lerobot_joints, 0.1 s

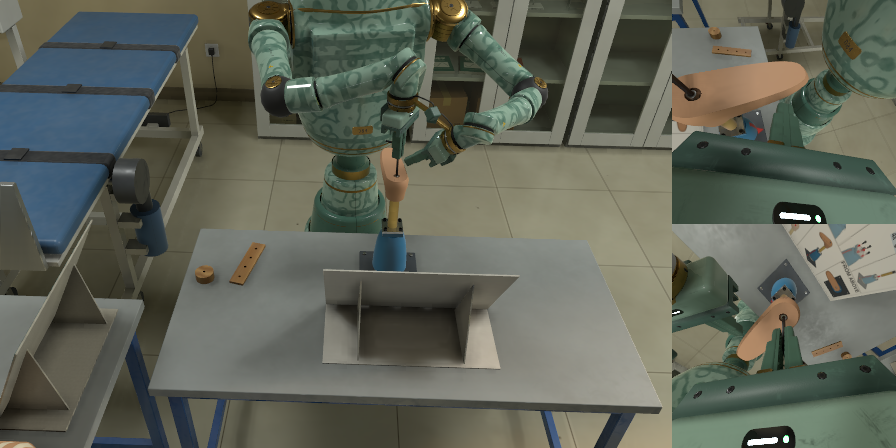R joints 83 5 -70 88 130 -139 -99, 435 23 1111, 0 0 -100, 78 -62 0, 4. L joints 57 41 -62 103 141 -97 -44, 353 83 1031, -44 -62 -64, -81 59 -1, 0. Torso joints 405. Base. Camera 1615 -333 1868, -77 14 -62, 17 99 1
{"right_j1.pos": 82.9, "right_j2.pos": 5.2, "right_j3.pos": -69.8, "right_j4.pos": 88.5, "right_j5.pos": 130.4, "right_j6.pos": -138.6, "right_j7.pos": -99.3, "right_grip.pos": 4, "left_j1.pos": 56.8, "left_j2.pos": 41.3, "left_j3.pos": -62.3, "left_j4.pos": 103.4, "left_j5.pos": 140.5, "left_j6.pos": -97.0, "left_j7.pos": -43.9, "left_grip.pos": 0, "t1.pos": 404.7, "forward.pos": 0.0, "left.pos": 0.0, "turn_left.pos": 0.0}

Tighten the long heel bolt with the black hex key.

{"right_j1.pos": 83.7, "right_j2.pos": 5.2, "right_j3.pos": -71.6, "right_j4.pos": 87.9, "right_j5.pos": 129.7, "right_j6.pos": -136.1, "right_j7.pos": -93.5, "right_grip.pos": 0, "left_j1.pos": 56.9, "left_j2.pos": 41.3, "left_j3.pos": -62.2, "left_j4.pos": 103.2, "left_j5.pos": 140.7, "left_j6.pos": -97.1, "left_j7.pos": -44.0, "left_grip.pos": 0, "t1.pos": 404.3, "forward.pos": 0.0, "left.pos": 0.1, "turn_left.pos": 0.0}
